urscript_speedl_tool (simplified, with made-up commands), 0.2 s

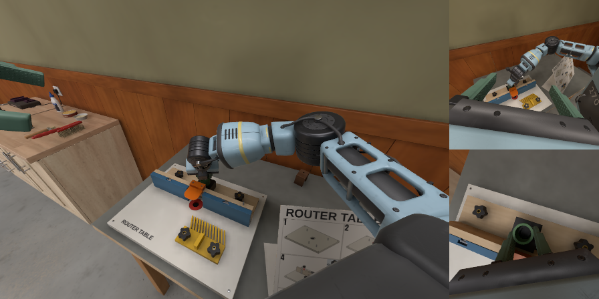R -82 474 492, -4 90 43, 100 0 9, 35. L -262 68 219, 74 40 53, 50 20 -84, 110. Base. Camera 592, 0 57 82, 100 0 0

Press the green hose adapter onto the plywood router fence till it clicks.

right: speedl(in_tool([0.012, -0.003, -0.027, 0.00, 0.00, 0.00]), a=5)
right: rq_move(194)
left: speedl(in_tool([0.000, 0.000, 0.000, 0.00, 0.00, 0.00]), a=5)
left: rq_move(0)
set_base([0.000, 0.000, 0.00])
